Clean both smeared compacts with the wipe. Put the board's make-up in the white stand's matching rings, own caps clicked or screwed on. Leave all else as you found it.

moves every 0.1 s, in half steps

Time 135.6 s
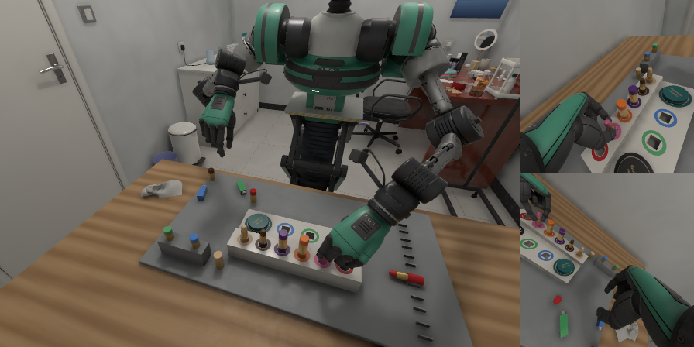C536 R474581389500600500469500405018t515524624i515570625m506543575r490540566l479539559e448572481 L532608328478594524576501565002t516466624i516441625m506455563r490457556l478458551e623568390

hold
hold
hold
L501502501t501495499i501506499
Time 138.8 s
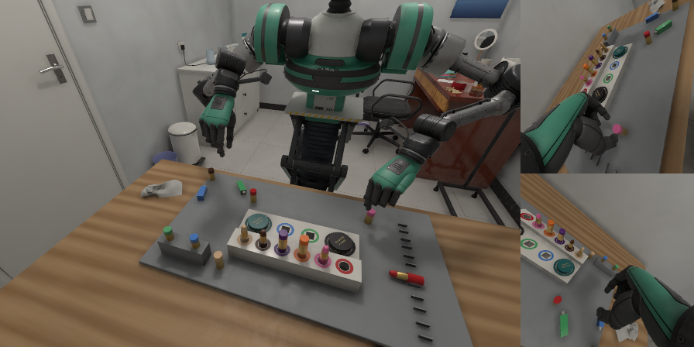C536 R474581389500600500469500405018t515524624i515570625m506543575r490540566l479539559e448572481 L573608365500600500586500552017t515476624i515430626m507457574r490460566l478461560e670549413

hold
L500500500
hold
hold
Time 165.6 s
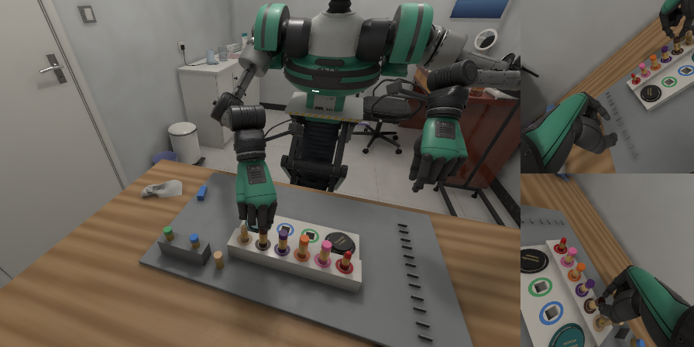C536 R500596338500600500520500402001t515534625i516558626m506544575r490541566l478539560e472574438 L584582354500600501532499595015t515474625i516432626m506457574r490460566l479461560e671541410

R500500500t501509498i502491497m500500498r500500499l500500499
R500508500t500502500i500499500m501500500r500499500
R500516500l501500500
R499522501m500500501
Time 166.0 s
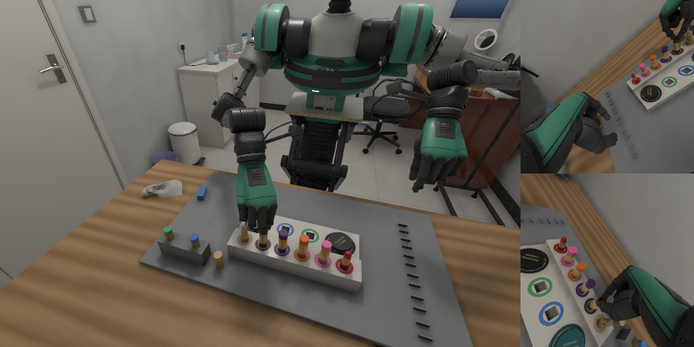C536 R500598337500600499520499402000t515537624i516555625m507544574r490540566l479539559e472574439 L584582354500600501532499595015t515474625i516432626m506457574r490460566l479461560e671541410

R499524501
R497530503503500500500i500503501
R497538503i499504501
R497538503i499505501
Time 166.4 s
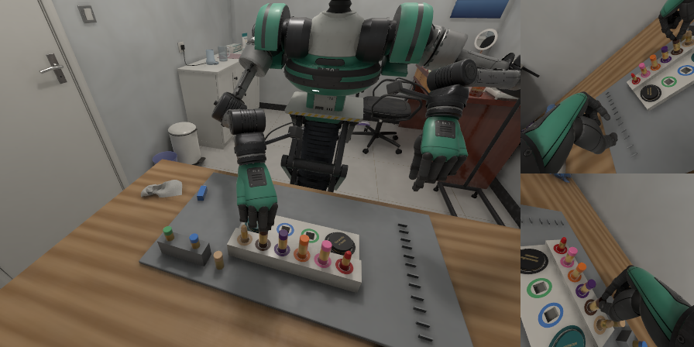C536 R501598337501600498520498402000t515537624i516554625m506544575r490540566l479539560e472574439 L584581355500600501532499595015t515474625i516432626m506457574r490460566l479461560e671541410

hold
Ri499506501
hold
hold
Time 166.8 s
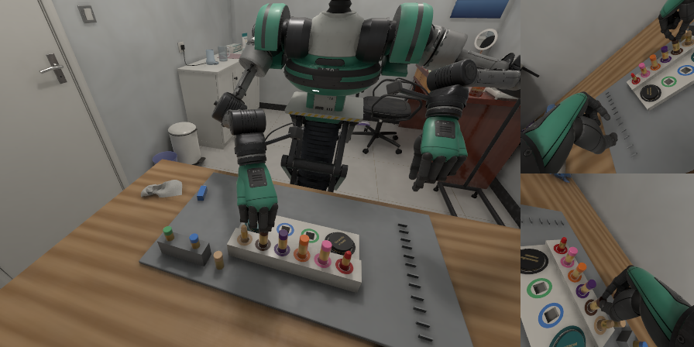C536 R501598337500600498520498402000t515538624i516556625m506544575r490540566l479539560e472575439 L584581355500600501532499595015t515474625i516432626m506457574r490460566l479461560e671541410

Ri499505502
hold
R496526504t500490501i498513502
R496512504t501482501i498521501
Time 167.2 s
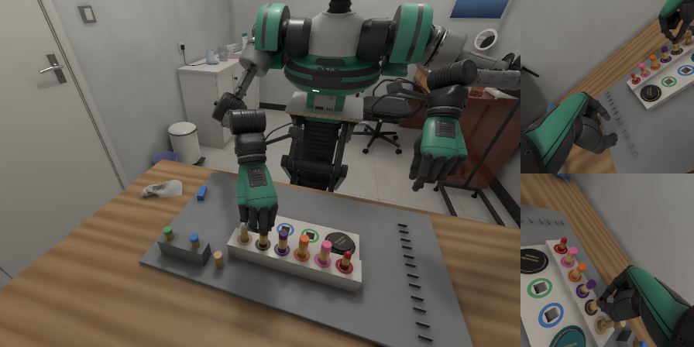C536 R501598337500600498520498402001t515535624i516558625m506544575r490540566l479539560e472575439 L584582354500600501532499595015t515474625i516432626m506457574r490460566l479461560e671541410

R494492503t501479500i498524500
R493470501t500490500i499519500
R482442495t499500500i500502500
R459438491i500493500
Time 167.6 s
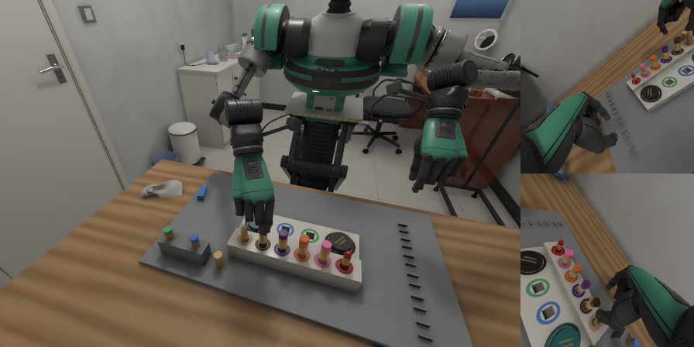C536 R498592337500600500520500402024t515521625i515578626m506544575r490540566l479539560e471573437 L584582354500600501532499595015t515474625i516432626m506457574r490460566l479461560e671541410

R432452481i501491500
R412476474
R408512472i500497500
R418546477
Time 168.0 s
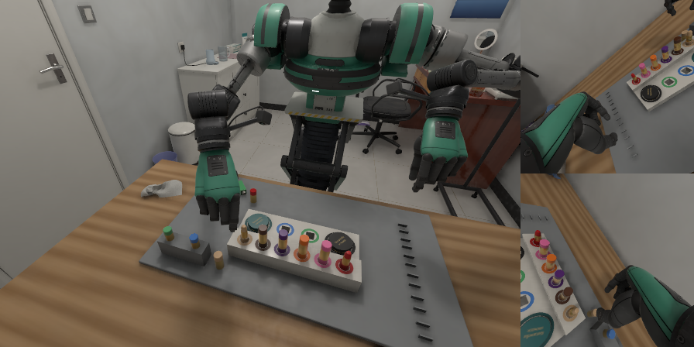C536 R481589332500600501520501402019t515523625i515571625m506544574r490540566l479539560e467567435 L584582354500600501532499595015t515474625i516432626m506457574r490460566l479461560e671541410

R440572484
R464582492
R483578496
R493560498
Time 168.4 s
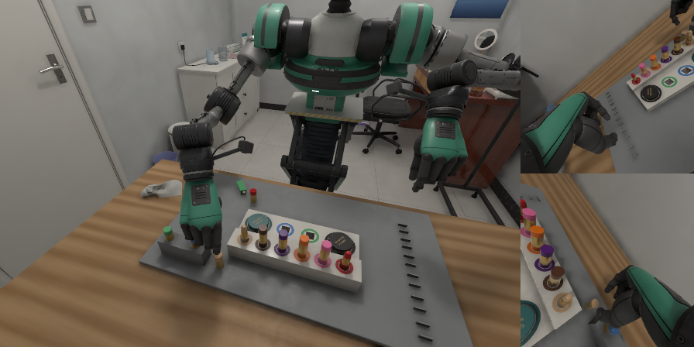C536 R474604330500600500520500402019t515523625i515570626m506544574r490540566l479539560e468569436 L584582354500600501532499595015t515474625i516432626m506457574r490460566l479461560e671541410

R499536499
hold
hold
hold
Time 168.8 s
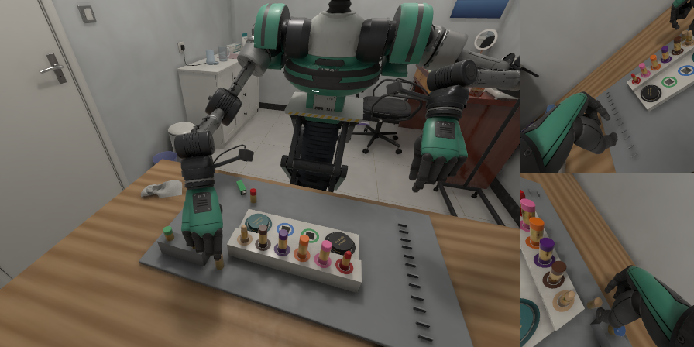C536 R474608330500600500520500402019t515523625i515570626m506544574r490540566l479539560e468570437 L584582354500600501532499595015t515474625i516432626m506457574r490460566l479461560e671541410

R499500501
hold
R500500500
hold
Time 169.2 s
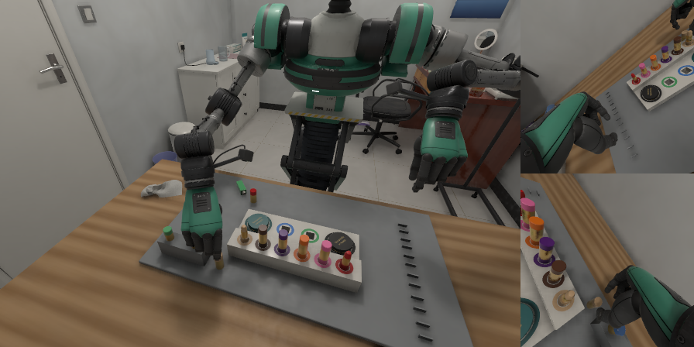C536 R474608330500600500520500402019t515523625i515570626m506544574r490540566l479539560e468570437 L584582354500600501532499595015t515474625i516432626m506457574r490460566l479461560e671541410

hold
hold
R501516501
R503532500t500504500i500497500
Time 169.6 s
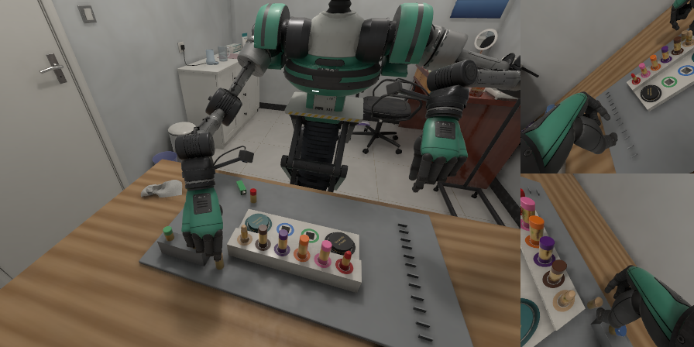C536 R474610330500600500520500402019t515523625i515570626m506544574r490540566l479539560e469570437 L584582354500600501532499595015t515474625i516432626m506457574r490460566l479461560e671541410

R501540501t500510500i500491500
R500532500499500501500t501512500i501488500
R500520500t501505499i501495499m500500499
Rt501509497i501492497m500500497r500501498l500500498
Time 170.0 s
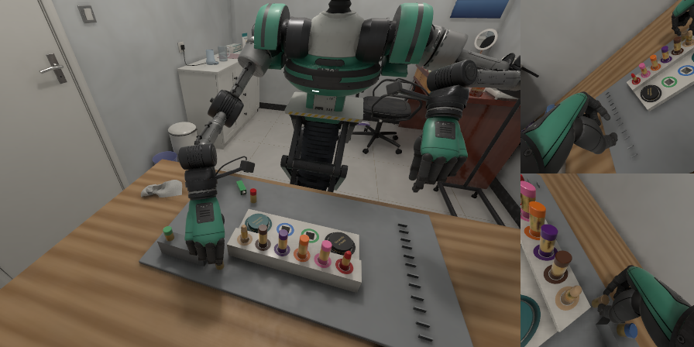C536 R475615330499600500520500402007t515531625i516563626m506544574r490540566l479539560e470572437 L584582354500600501532499595015t515474625i516432626m506457574r490460566l479461560e671541410

Rt501512496i501489496r500500497
Ri501489497m500500497l501500497
Rm500500497r500500497
Rm500500497r500500497l501501497
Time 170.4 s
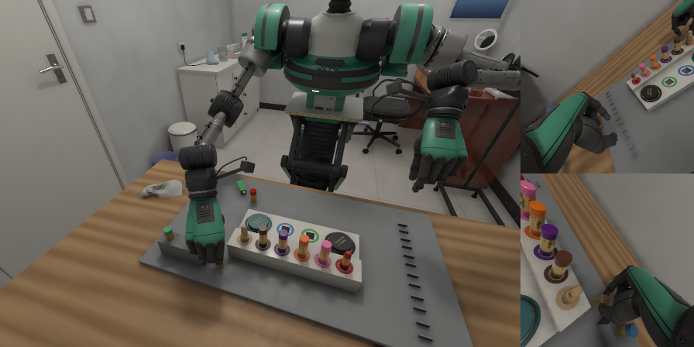C536 R475615330499600500520500402006t515532624i515562625m506544570r490540563l479539557e470572437 L584582354500600501532499595015t515474625i516432626m506457574r490460566l479461560e671541410

Rm500500497r500500497
hold
Rm500500497r500501497l500500498
hold
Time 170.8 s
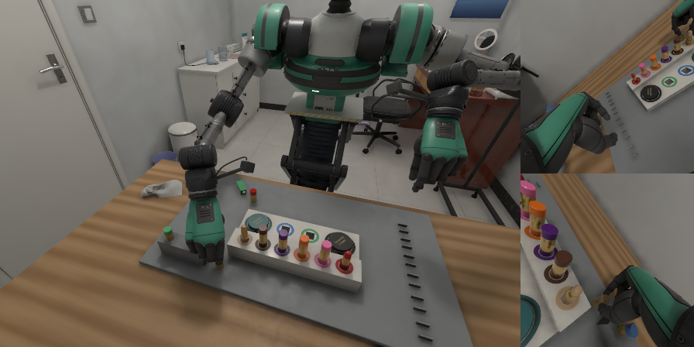C536 R475615330500600500520500402006t515532624i515562625m506544567r490540560l479540554e470572437 L584582354500600501532499595015t515474625i516432626m506457574r490460566l479461560e671541410

hold
R500482500m500500497r500501498l500501498
R500462500
R501432501t501509497i501491497r500501498
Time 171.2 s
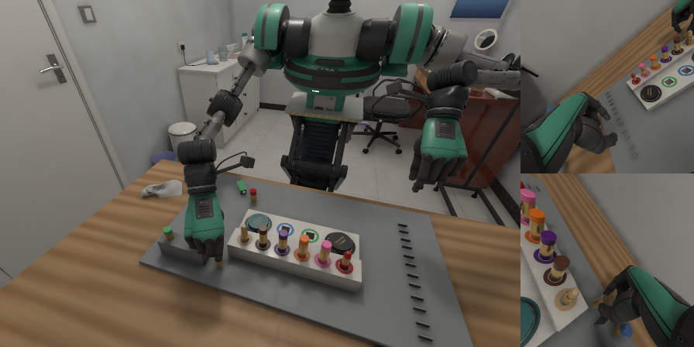C536 R475610330500600500520500402006t515532624i515562625m506544564r490541557l478541552e469571437 L584582354500600501532499595015t515474625i516432626m506457574r490460566l479461560e671541410

R504414504t501506499i501495499m500501499r500501499l500501499
R508400506t501504499i501496499m500500501r500501500l500500501
R515398511m500500502r500501501
R530408522501500499500t500505499r500500502l501499502
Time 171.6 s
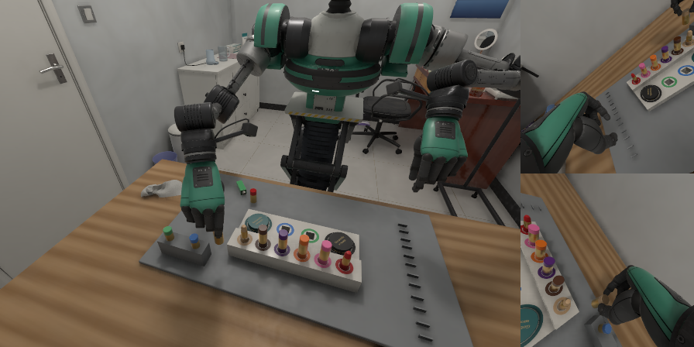C536 R477591332500600499520499402007t515532624i516563625m506544565r490542557l478541552e466567436 L584582354500600501532499595015t515474625i516432626m506457574r490460566l479461560e671541410

R543426534t500506498i501494498
R556466544t500507498i501493498
R558504547t501508498i501492498m500500499r499501499l500501499
R543530534t501509497i501491497r499501498
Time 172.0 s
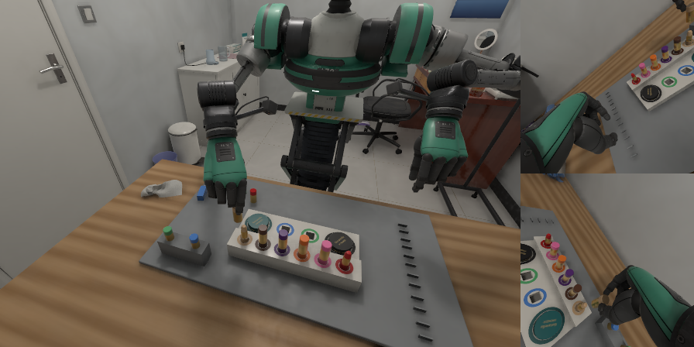C536 R488586340500600499520499402006t515532624i516563625m506544565r490542558l479541553e466570439 L584582354500600501532499595015t515474625i516432626m506457574r490460566l479461560e671541410

R522534515t501510497i501489497m500501498
R505524503t501511497l500501499
Rr500500499
Rt500509498i501491498m500500499l500500499
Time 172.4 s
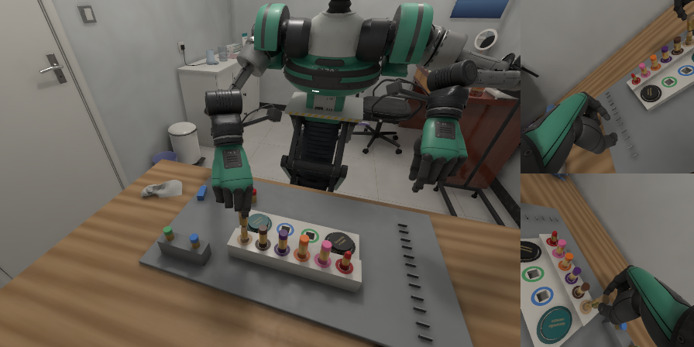C536 R489590341500600500520500402006t515533624i515563625m506545563r490543557l478542552e466572441 L584582354500600501532499595015t515474625i516432626m506457574r490460566l479461560e671541410

Rt501509498
Rr500501499
Ri502490497
hold
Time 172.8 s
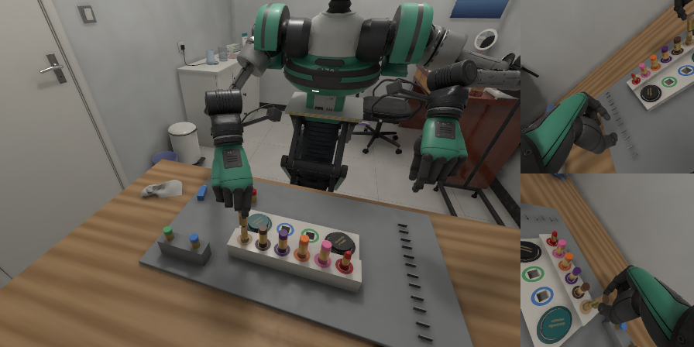C536 R489590341500600500520500402006t515532624i515563626m506545563r490543556l478542551e466572441 L584582354500600501532499595015t515474625i516432626m506457574r490460566l479461560e671541410

hold
R501500501496500498500
R501500501492500500500t500507498i500493498
R500502503492500500500t500504499i500496499m500500501r500499501l501500501
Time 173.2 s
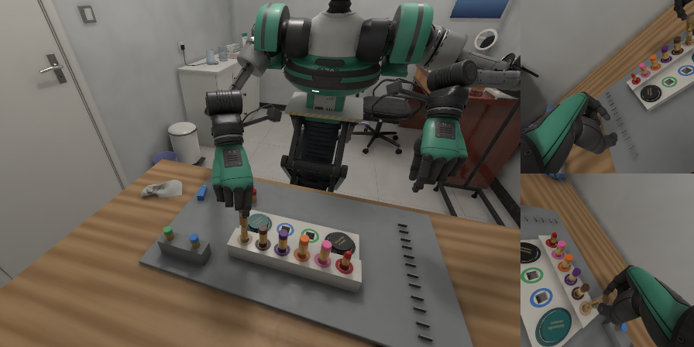C536 R489590341500600496520496402007t515532624i515563625m506545563r490543556l478542551e466573442 L584582354500600501532499595015t515474625i516432626m506457574r490460566l479461560e671541410

R500504503492500500500m500499502r500499502l501499502
R499508501m500499503
R500514500r500499502
R500520500
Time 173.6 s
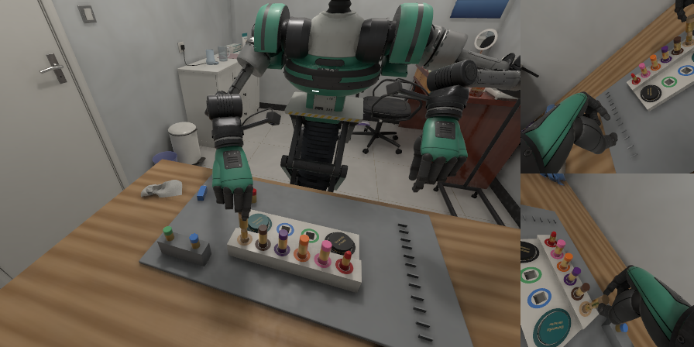C536 R489592341501600493520493402007t515532624i515563626m507544565r490542558l479541553e466575445 L584582354500600501532499595015t515474625i516432626m506457574r490460566l479461560e671541410

R501526501
R500530500
R500534500
R501530501
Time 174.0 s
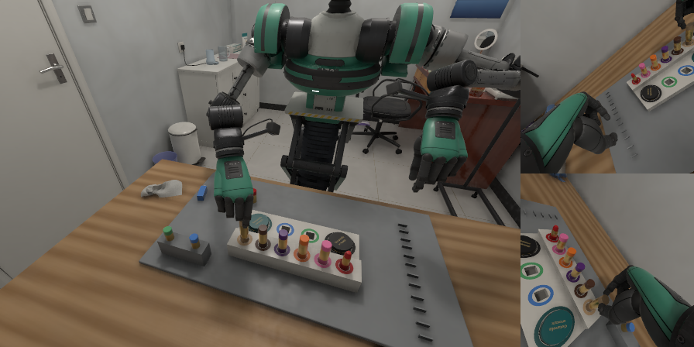C536 R489598341501600494520494402007t515532624i515563626m507544565r490542559l479541553e466576446 L584582354500600501532499595015t515474625i516432626m506457574r490460566l479461560e671541410

R501524501
hold
hold
hold
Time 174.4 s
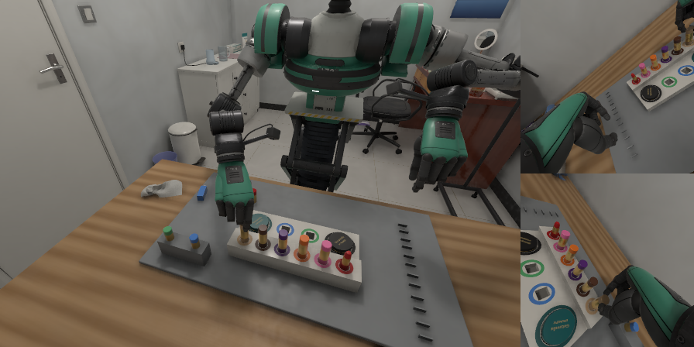C536 R489600341501600494520494402007t515532624i515563626m507544565r490542559l479541553e467577447 L584582354500600501532499595015t515474625i516432626m506457574r490460566l479461560e671541410

R500502500t500502499i500497499m500500501
Rt500499500i500500501m500500499
Ri500501500m500500499
Rt500498500i500502500m500500499
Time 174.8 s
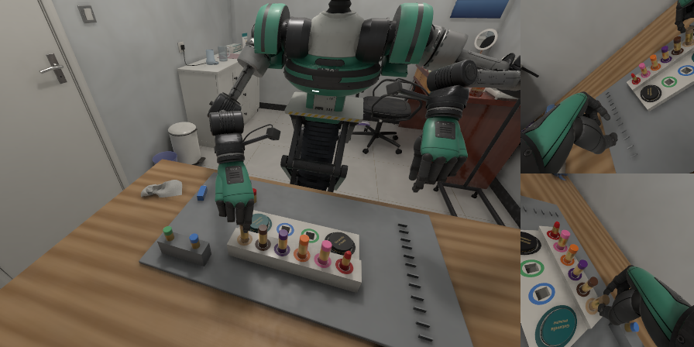C536 R489601341501600494520494402008t515531624i515564626m507544565r490542559l479541553e467577447 L584582354500600501532499595015t515474625i516432626m506457574r490460566l479461560e671541410

Rt500498500i500502499m500500501
Rt500497500i500503500
Rt500497500i500502500m500500502r500500502l500500502
Rm500498504r500498503l500499504
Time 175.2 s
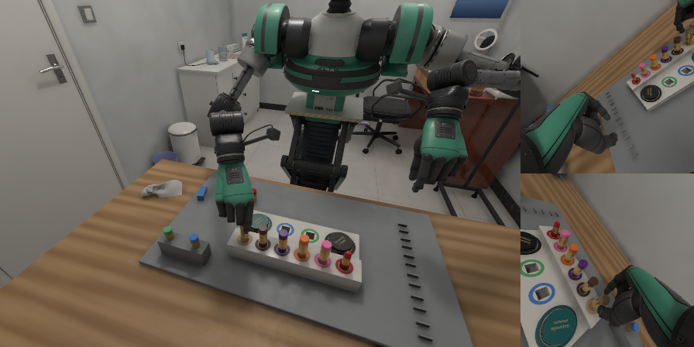C536 R489601341501600494520494402013t515527624i515567626m507544566r490541560l478540554e467577447 L584582354500600501532499595015t515474625i516432626m506457574r490460566l479461560e671541410

R499490501m500498504r500498504
R499480501t500504500i500496500m500500507r500499506l501499505
R499474499t500505500i500494500
R500476500t500505500i500494500
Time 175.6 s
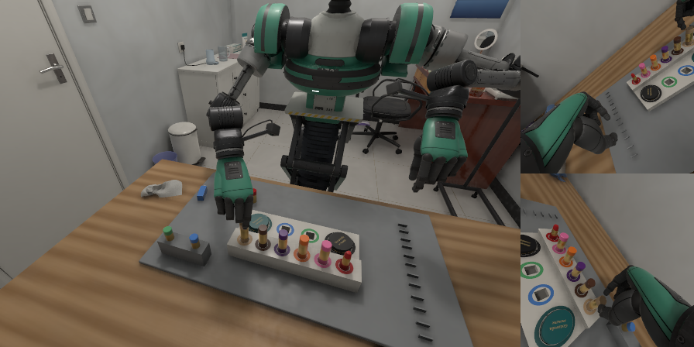C536 R489597341501600494520494402007t515531624i515563626m507543573r490540566l479539559e466577447 L584582354500600501532499595015t515474625i516432626m506457574r490460566l479461560e671541410

Rt500504500i500493500
R500494500t500504500
Rt500504500
Ri501495498
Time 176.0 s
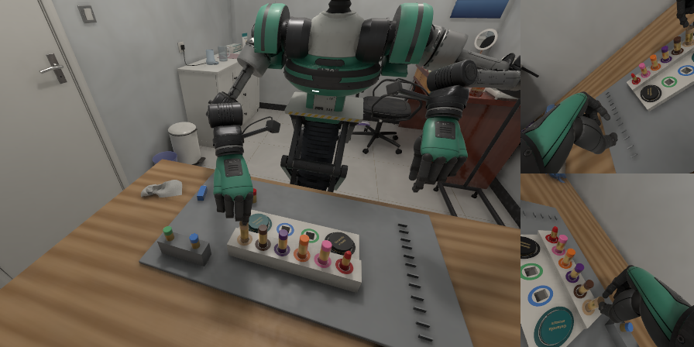C536 R489596341501600494520494402000t515535624i516558626m507543574r490540566l479539560e466576446 L584582354500600501532499595015t515474625i516432626m506457574r490460566l479461560e671541410

R500506500t501508498i502491497m500500498r500500498l500500498
R500514500t500501500i500500499m500500501r500501500l500499500
R501522501i499503501r500500501l500500501
R501522501r500500501l500500501
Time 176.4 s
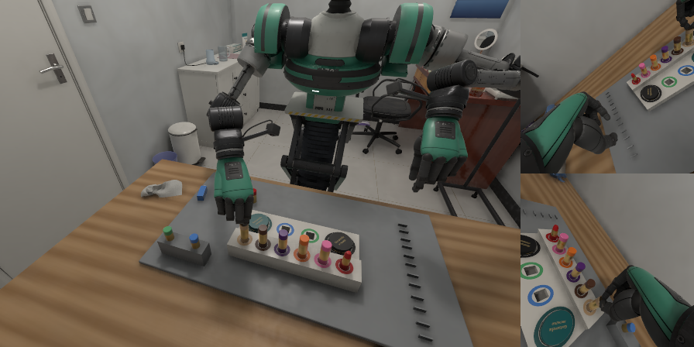C536 R489598341501600493520493402000t515539624i517554624m507543574r490540566l479539560e467577447 L584582354500600501532499595015t515474625i516432626m506457574r490460566l479461560e671541410

R500526503t500499500
R499532501t500504499i500498500m500500498r500500498l500500499
R497534500t501509497i501494497m500500497r500500497l501500497
Ri501493497m500500497r500500497
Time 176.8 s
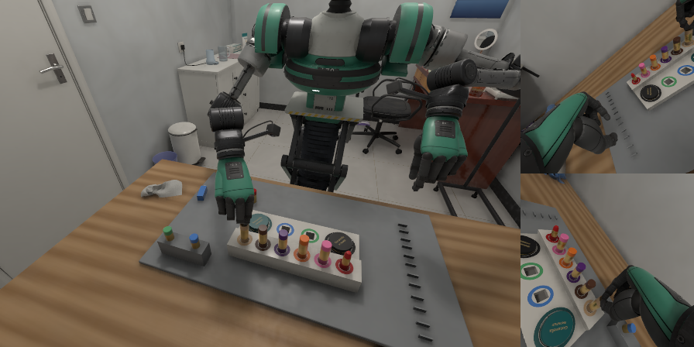C536 R489598341501600492520492402000t514541623i517552624m507543572r490540564l479539558e467577447 L584581355500600501532499595015t515474625i516432626m506457574r490460566l479461560e671541410

Rt502507498i501495498m500500497r500500497l501501497
Rt502507498i501495498m500500497r500500497l501500497
Rt502511497i501492497m500500497r500500497
Rm500500497r500500497l500500498
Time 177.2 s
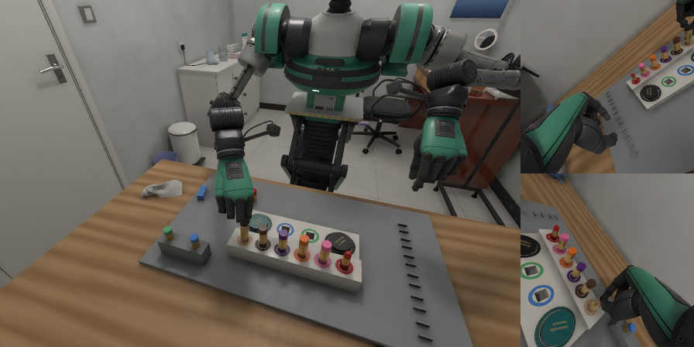C536 R489598341501600492520492402000t514542623i517552623m507543569r490540561l479539555e467577447 L584581355500600501532499595015t515474625i516432626m506457574r490460566l479461560e671541410

Rm500500497r500500497l500500498
Rt502509497i501493497m500500497l500500498
Rt502506498i501495498m500500497r500501498l500501498
R499522499t502504499i501497499m500500499
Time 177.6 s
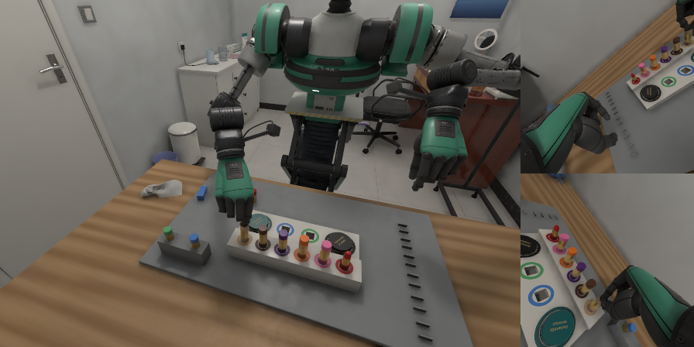C536 R489598341501600492520492402000t514542623i517552623m507544565r490540558l479540552e467577447 L584581355500600501532499595015t515474625i516432626m506457574r490460566l479461560e671541410

R497506500t501495501i499505501m500500502r500500502l500500502e492496500
R499484501t501485502i498514502m499500508r500499506l500499505
R498460507503500500500t501482502i498517502
R501454531t500485501i498514501
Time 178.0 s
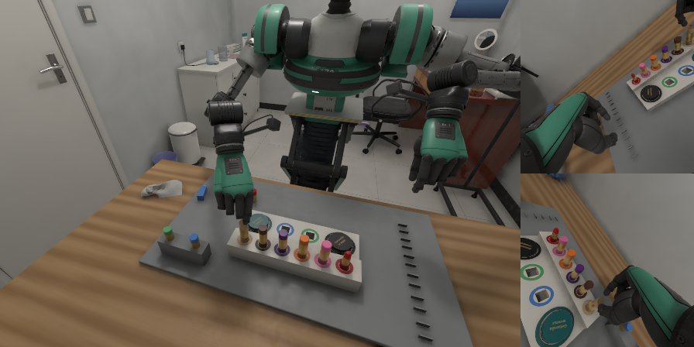C536 R489595342501600494520494402008t515530625i516563625m506543572r491540563l479539556e465576446 L584582354500600501532499595015t515474625i516432626m506457574r490460566l479461560e671541410

R505474568503500500500t500493500m500500502r500500502l500500502
R507506595506500500500i500502500r500500502
R507530604506500500500m500500501l500500502
R506544602506500500500
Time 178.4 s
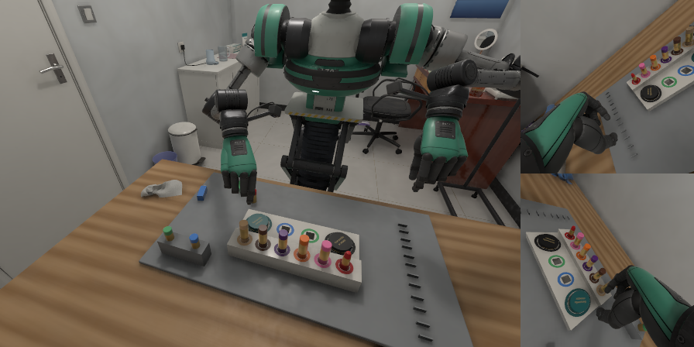C536 R491595360500600496520496402018t515523625i515570625m506543574r491540565l478539559e460579458 L584582354500600501532499595015t515474625i516432626m506457574r490460566l479461560e671541410

R507550601r499501501
R507548598506500500500
R506546597
R505538581
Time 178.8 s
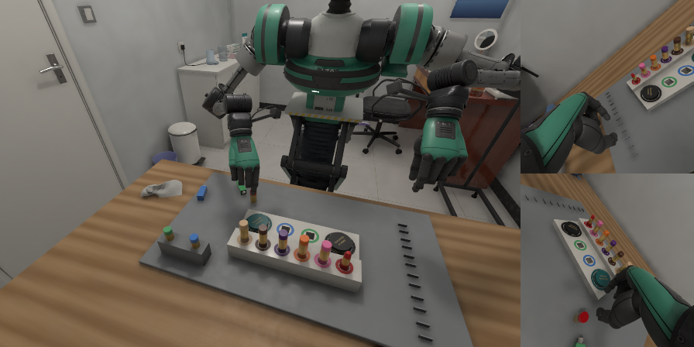C536 R492604380500600498520498402018t515523625i515570625m506543574r490540566l478539559e456581477 L584582354500600501532499595015t515474625i516432626m506457574r490460566l479461560e671541410

R506530561504498499500
R502518536
R501508516503500500500
hold
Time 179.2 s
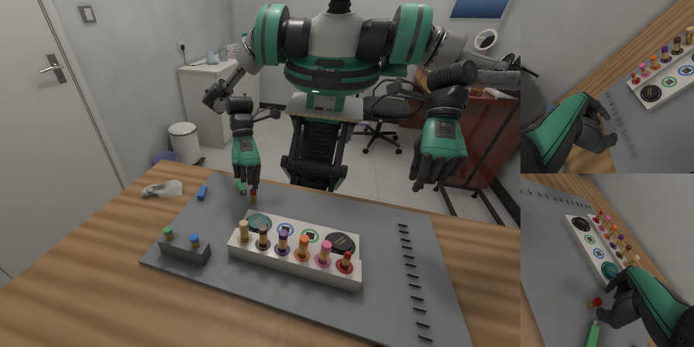C536 R492608386500600500520500402018t515523625i515570625m506543574r490540566l478539559e455579486 L584582354500600501532499595015t515474625i516432626m506457574r490460566l479461560e671541410

hold
hold
hold
R501516499
